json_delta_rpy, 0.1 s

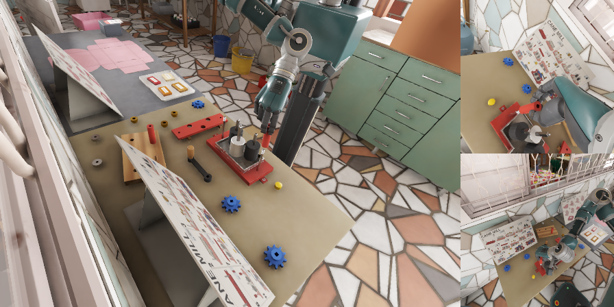R 429 98 207, 2 0 -100, 97 26 2, 13, tips 15 29 125, 24 56 125, 6 58 126, -10 42 56, -22 42 51. Base. Camera 905 317 592, -58 -41 -71, -67 74 11

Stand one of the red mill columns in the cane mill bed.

{"arm": {"position": {"x": 0.1, "y": 0.2, "z": -0.4}, "grip": 0.00}}
